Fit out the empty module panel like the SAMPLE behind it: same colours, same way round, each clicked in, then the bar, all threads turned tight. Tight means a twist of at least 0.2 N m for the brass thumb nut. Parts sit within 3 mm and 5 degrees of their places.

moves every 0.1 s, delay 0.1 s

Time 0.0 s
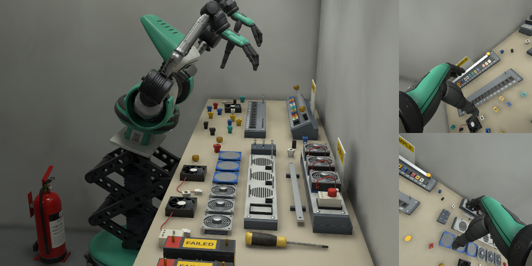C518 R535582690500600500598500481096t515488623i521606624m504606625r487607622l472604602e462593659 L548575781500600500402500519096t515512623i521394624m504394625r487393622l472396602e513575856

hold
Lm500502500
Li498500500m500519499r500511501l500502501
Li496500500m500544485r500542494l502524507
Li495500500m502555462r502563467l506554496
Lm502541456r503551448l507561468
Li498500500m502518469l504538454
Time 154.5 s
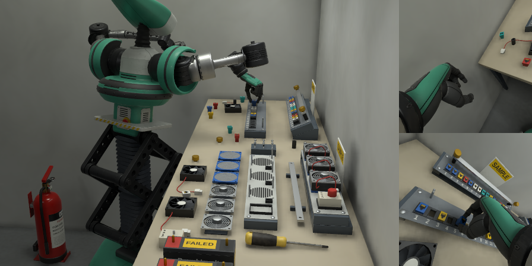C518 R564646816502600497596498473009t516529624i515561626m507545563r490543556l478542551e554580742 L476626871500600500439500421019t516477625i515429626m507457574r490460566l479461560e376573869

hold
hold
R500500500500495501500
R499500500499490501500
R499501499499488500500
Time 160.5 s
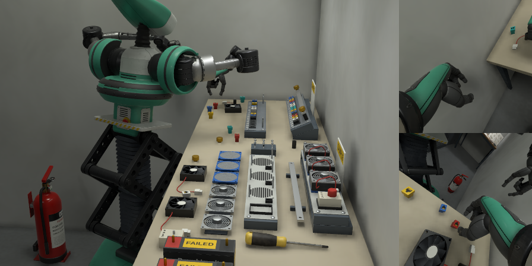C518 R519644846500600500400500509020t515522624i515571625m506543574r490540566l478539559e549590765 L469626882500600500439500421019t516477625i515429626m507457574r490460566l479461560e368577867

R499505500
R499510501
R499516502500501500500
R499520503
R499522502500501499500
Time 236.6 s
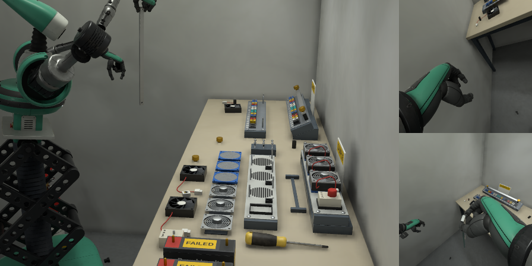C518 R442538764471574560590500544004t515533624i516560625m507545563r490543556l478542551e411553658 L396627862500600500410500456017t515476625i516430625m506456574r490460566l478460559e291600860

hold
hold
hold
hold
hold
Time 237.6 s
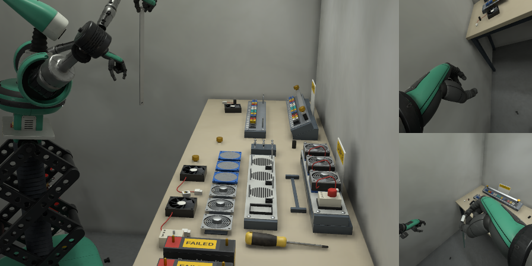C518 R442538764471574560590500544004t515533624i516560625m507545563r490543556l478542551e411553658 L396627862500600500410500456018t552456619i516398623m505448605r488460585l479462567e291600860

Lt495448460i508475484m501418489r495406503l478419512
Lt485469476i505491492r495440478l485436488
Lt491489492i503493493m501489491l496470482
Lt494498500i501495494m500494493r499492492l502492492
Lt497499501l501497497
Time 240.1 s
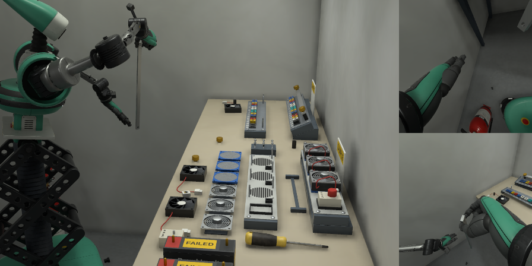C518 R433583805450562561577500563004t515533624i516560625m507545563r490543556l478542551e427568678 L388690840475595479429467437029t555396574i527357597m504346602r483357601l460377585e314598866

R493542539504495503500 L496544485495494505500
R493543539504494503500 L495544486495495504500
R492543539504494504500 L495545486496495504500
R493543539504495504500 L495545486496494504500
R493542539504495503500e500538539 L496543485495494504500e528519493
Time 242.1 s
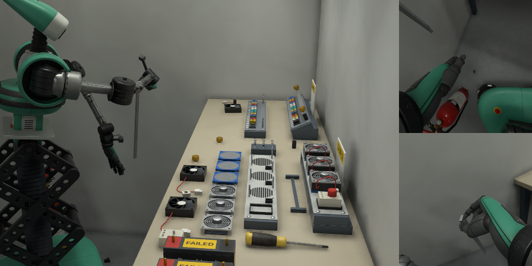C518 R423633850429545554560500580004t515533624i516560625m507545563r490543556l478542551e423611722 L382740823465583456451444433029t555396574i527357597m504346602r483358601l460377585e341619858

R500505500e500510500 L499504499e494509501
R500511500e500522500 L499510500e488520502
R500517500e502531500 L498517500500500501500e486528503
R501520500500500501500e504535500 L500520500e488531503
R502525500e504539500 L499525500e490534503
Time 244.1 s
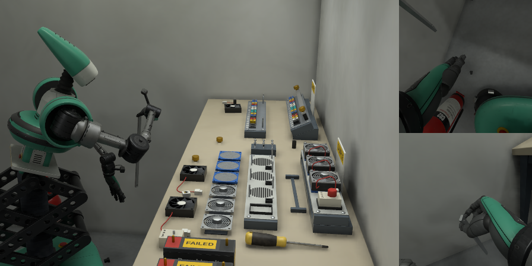C518 R424674850428544554560501580004t516533624i516560625m507545563r490543556l478542551e432673722 L381780823464582456452443433029t555396574i527357597m504346602r483358601l460377585e330671864

R500519500e506535504 L501520500e497526504
R499519500e505537505 L500521500e497527503
R499517499e504537506 L501519501e497526504
R499515499500500499500e504537507 L501517500e497524504
R500511499e505535508 L501513500501500499500e497521505
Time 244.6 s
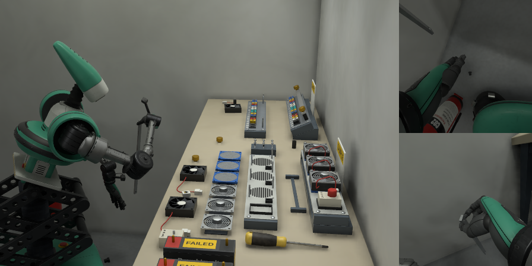C518 R423686850428544554560501580004t516533624i516560625m507545563r490543556l478542551e436696725 L381791823464582456452443433029t555396574i527357597m504346602r483358601l460377585e328687866

R499506499501500499500e501527507 L501508501e496515503
Re497515506 L502502501500500499500e495508500
R498496500
hold
hold
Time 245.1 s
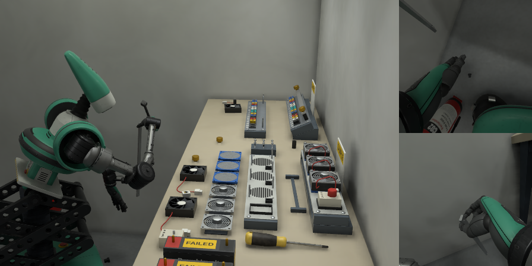C518 R423687850429545554560500580004t516533624i516560625m507545563r490543556l478542551e436703728 L382794823466583456451444433029t555396574i527357597m504346602r483358601l460377585e327691867

hold
hold
Rt503524490i505476490 L499502499
R499501499t503525489i505475489 L497504499500501500500
R499503499 L495508499
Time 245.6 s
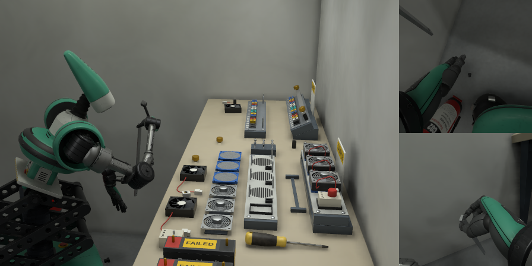C518 R423687850429545554560500580004t516534624i515560625m507545563r490543556l478542551e436703727 L382794823465583456451444433029t555396574i527357597m504346602r483358601l460377585e327692867

R497506500t503525490 L493512500500502500500
R495510501499500499500 L491516500500503500500
R492516501 L488521500500503500500
R489522501 L486524499500503500500
R486529501500499499500 L485527499500504500500
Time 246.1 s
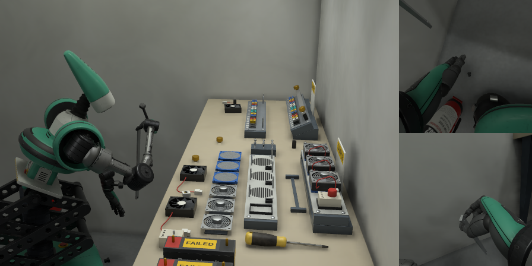C518 R421693850429546553560500580004t515534624i516560625m507545563r490543556l478542551e434706726 L377803823463583457448444436029t555396574i527357597m504346602r483358601l460377585e326695865

R484533502499499499500 L484528499500505500500
R483535502499500499500 L484529499500505500500
R482536502499500499500 L484529500500504500500
R482537501499500498500 L483529499500504500500
R482537502 L483529499501504500500
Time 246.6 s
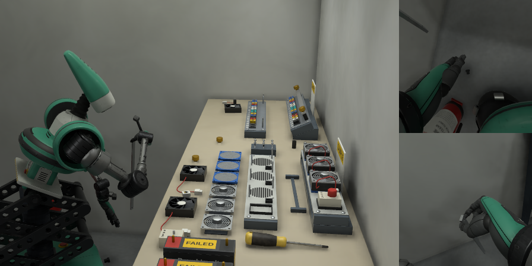C518 R412711852430548552560500580004t515534624i516560625m507545563r490543556l478542551e427714725 L369818823460582460443443440029t555396574i527357597m504346602r483358601l460377585e326702861

R482537502499500499500 L483529499501504500500
R482536502499500499500e490508498 L484529499500505500500
R482537502499500498500e498502498 L484529499500505500500
R482537502499500498500e499501499 L484529499500504500500
R482537501e500500501 L483529499500504500500
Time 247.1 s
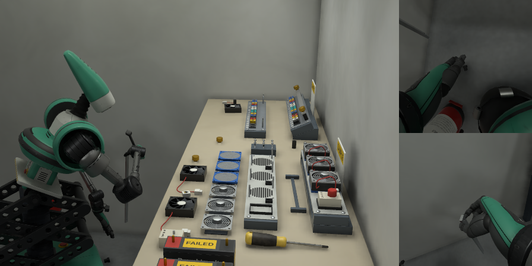C518 R402731853431552551559500580004t515534624i516560625m507545563r490543556l478542551e423717724 L360833823456582464439443445029t555396574i527357597m504346602r483358601l460377585e326710854

R482536501499499499500e501498503 L483529500500504500500
R483536502e501496506 L483529500501505500500
R482536502498500499500e499497508 L484528500501505500500
R482535502e492502508 L485526499500504500500
R484533501499500499500 L486525499500504500500
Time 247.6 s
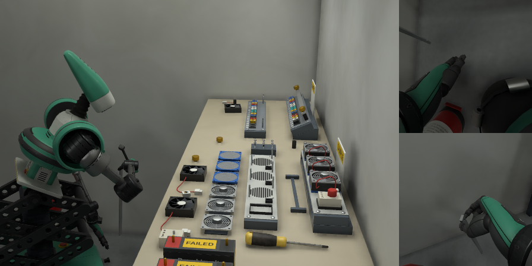C518 R394748854432554550559500581004t515534624i516560625m507545563r490543556l478542551e423716726 L352847823453582467435443450029t555396574i527357597m504346602r483358601l460377585e328716848

R486529501499500499500 L488521500501503500500
R488524501499500498500 L490517500501503500500
R491518501 L493513500
R494512501 L495509500500501500500
R497507500 L497505500
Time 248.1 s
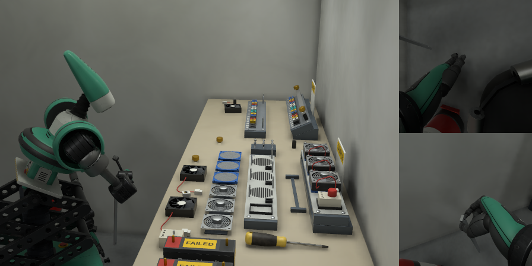C518 R387764855433556549559500581004t515534624i516560625m507545563r490543556l478542551e416719729 L346858822451582470432443454029t555396574i527357597m504346602r483358601l460377585e331723839

R498502500
hold
hold
hold
L499502499
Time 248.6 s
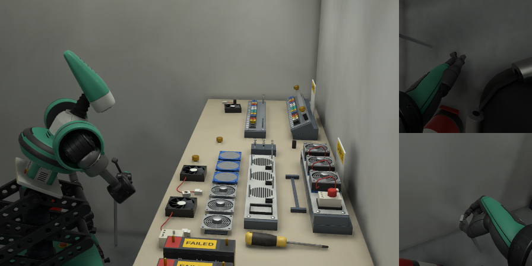C518 R386765855433556549559500581004t515534624i516560625m507545563r490543556l478542551e415719729 L346859822451582470432443454029t555396574i527357597m504346602r483358601l460377585e331724838

L498505499499500501500
L497509498499500502500
L498510498499500502500
L498510498
L500508500
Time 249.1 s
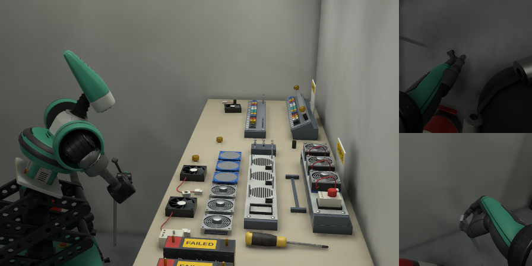C518 R386765855433556549559500581004t515534624i516560625m507545563r490543556l478542551e415719729 L344862822449580469433440455029t555396574i527357597m504346602r483358601l460377585e336727834

L502506501
L504503501500499500500
L505501501
L504500500500498500500
L504500499500498500500
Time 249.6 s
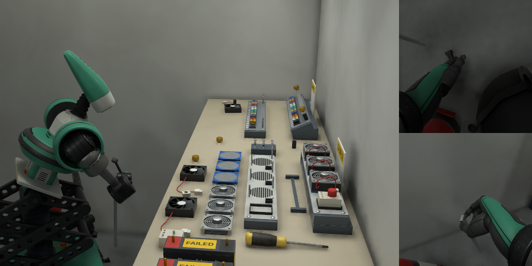C518 R386765855433556549559500581004t515534624i516560625m507545563r490543556l478542551e415719729 L346865822450580468434440455029t555396574i527357597m504346602r483358601l460377585e339728831

L504500498500497500500
L504500497500497500500
L503500497500496500500
L503499497500496500500
L503499498500497500500
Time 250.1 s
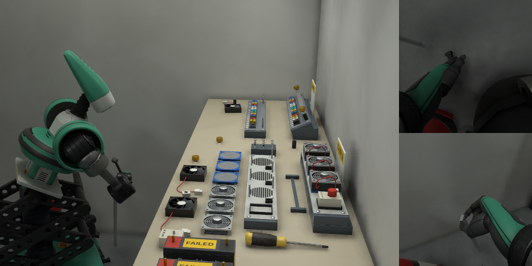C518 R386765855433556549559500581004t515534624i516560625m507545563r490543556l478542551e415719729 L348865821452580465437440451029t555396574i527357597m504346602r483358601l460377585e339729831

L503500498500497500500
L504500497500496500500
L504499497500496500500
L504499497500497500500
L503500499500497500500
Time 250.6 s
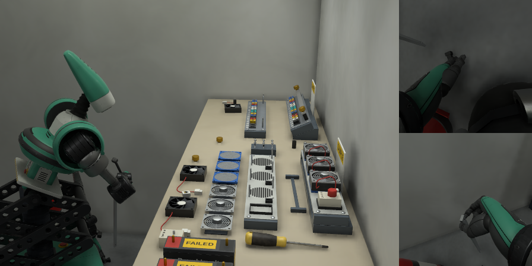C518 R386765855433556549559500581004t515534624i516560625m507545563r490543556l478542551e415719729 L350865819454580462440440447029t555396574i527357597m504346602r483358601l460377585e339729830

L504500498500497500500
Rt505525490 L504500498500496500500
L504499497500496500500e503500501
L502499498
L502500499500499499500
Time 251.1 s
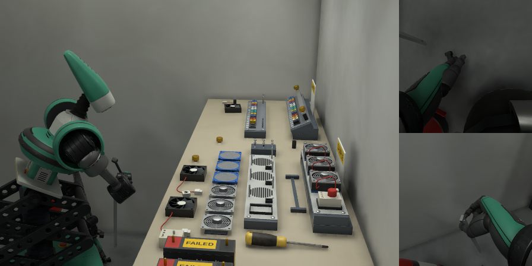C518 R386765855433556549559500581004t516534624i516560625m507545563r490543556l478542551e415719729 L352865818456580459444440443029t555396574i527357597m504346602r483358601l460377585e340729830

hold
hold
hold
L500498499
L499497499
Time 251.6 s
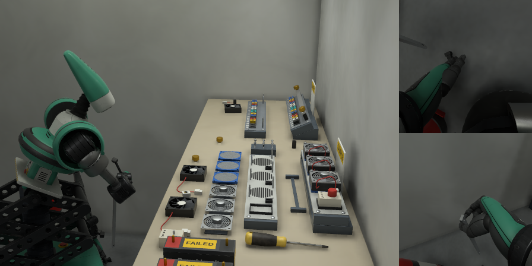C518 R386765855433556549559500581004t516534624i516560625m507545563r490543556l478542551e415719729 L352865818457580459444440443029t555396574i527357597m504346602r483358601l460377585e340729830

L497495498
L496492498500501501500
L494489500501505501500
L491486502502510502500
L488482505503517503500
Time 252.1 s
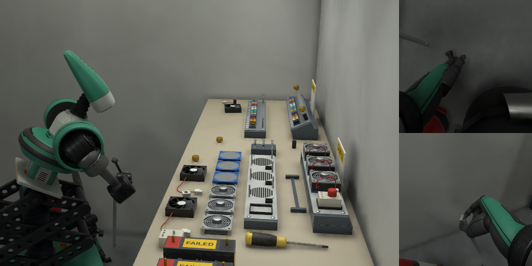C518 R386765855433556549559500581004t516534624i516560625m507545563r490543556l478542551e415719729 L350861817454580462442440445029t555396574i527357597m504346602r483358601l460377585e335726836

L487479509503523504500
L486481512504528505500
Rt503525490 L487484514505530505500e503488518
L489489516505532506500
L492493520505533506500
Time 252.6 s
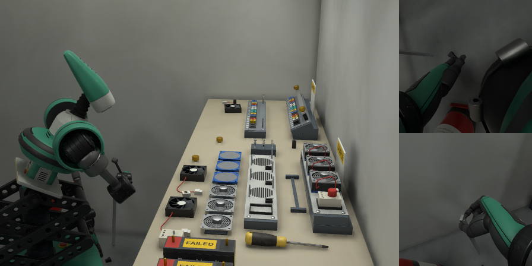C518 R386765855433556549559500581004t516534624i516560625m507545563r490543556l478542551e415719729 L343852824438578494426439471029t555396574i527357597m504346602r483358601l460377585e334720846

L494495521505535507500
L497496522506535506500
L500496521506535506500
L503496521506535506500
L507495520506535506500e513499503
